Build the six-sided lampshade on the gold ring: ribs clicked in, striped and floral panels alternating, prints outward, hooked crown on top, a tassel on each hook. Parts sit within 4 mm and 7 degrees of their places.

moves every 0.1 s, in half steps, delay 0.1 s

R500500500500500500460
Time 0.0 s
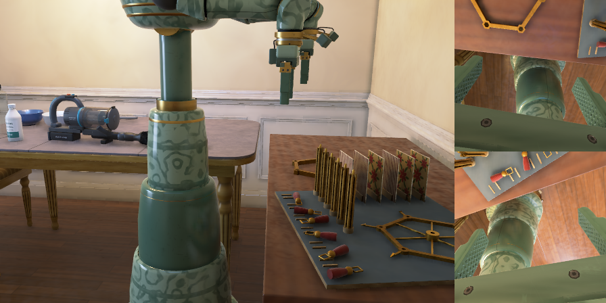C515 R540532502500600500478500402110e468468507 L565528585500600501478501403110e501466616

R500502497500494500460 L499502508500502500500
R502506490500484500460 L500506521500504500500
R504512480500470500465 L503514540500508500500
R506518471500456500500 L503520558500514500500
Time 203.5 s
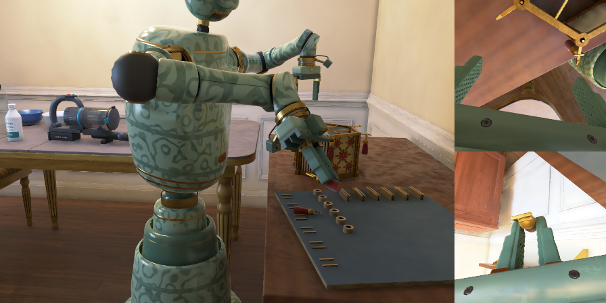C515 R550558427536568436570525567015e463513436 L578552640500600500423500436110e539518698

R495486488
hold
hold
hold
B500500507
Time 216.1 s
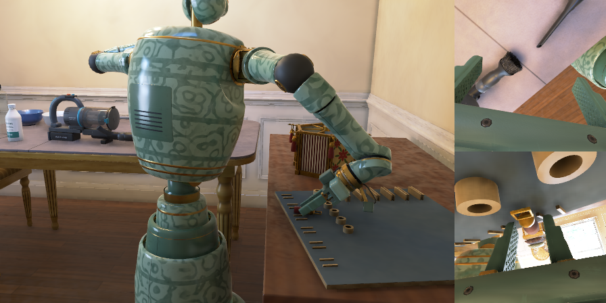C515 R552603499426565517474497403023e542515494 L435552715500600501541500409110e369518693

hold
hold
R500496500
R500480500500500500495
R503462500499498498500
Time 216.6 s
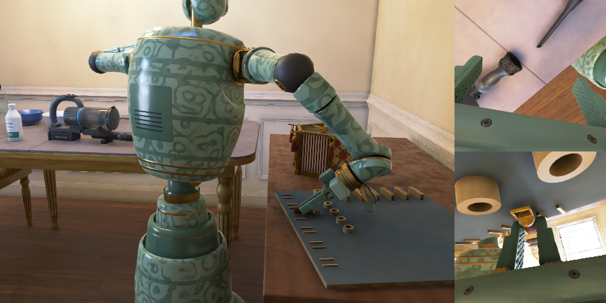C515 R552602499426565518474497403015e542514494 L435552715500600501541500409110e369518693

R517450501499486490500
R536448505500470482500e480462499
R561458513499454469500e491462502
R581470520500440460500
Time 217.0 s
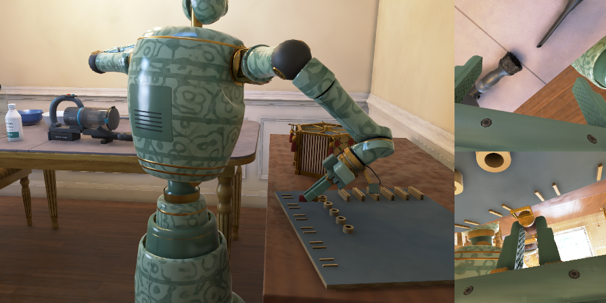C515 R558592500432573506489498401015e540505494 L435552715500600501541500409110e369518693

R594472529504432459500
R599468538510430462500e496510498
R602464547515430466500e503522497
R602460557516428470500e511528498
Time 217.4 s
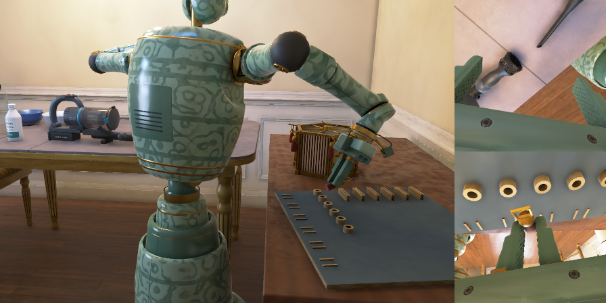C515 R578586507460590482538499408015e540505494 L435552716500600501541500409110e369518693

R602456568519428476500e530532503
R599456578520426480500e541534507
R595456585521424484500e549532511
R589456590521424487500e561528518
